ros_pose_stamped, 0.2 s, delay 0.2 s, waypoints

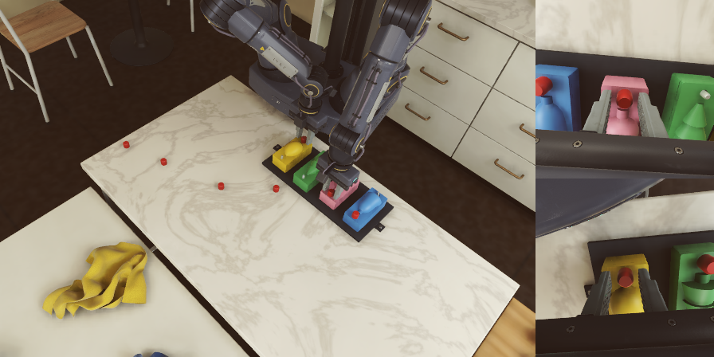R 251 74 928, 0 0 -100, 18 98 0, 31. L 379 247 927, 0 0 -100, -18 -98 0, 31. Base. Camera 1134 477 1956, -52 -31 -79, -57 82 5
right_pose: {position: {x: 0.2511, y: 0.0742, z: 0.9275}, orientation: {x: -0.090, y: -0.996, z: -0.001, w: 0.001}}
right_gripper: {position: 0.0315}
left_pose: {position: {x: 0.3794, y: 0.2468, z: 0.9266}, orientation: {x: -0.996, y: 0.089, z: -0.001, w: 0.000}}
left_gripper: {position: 0.0309}
base: {forward: 0.0000, left: 0.0000, turn_left: 0.000}

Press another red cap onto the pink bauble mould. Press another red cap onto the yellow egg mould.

right_pose: {position: {x: 0.2590, y: 0.0669, z: 0.9501}, orientation: {x: -0.091, y: -0.996, z: -0.001, w: -0.001}}
right_gripper: {position: 0.0375}
left_pose: {position: {x: 0.3797, y: 0.2471, z: 0.9263}, orientation: {x: -0.996, y: 0.088, z: 0.005, w: -0.001}}
base: {forward: 0.0000, left: -0.0008, turn_left: 0.000}
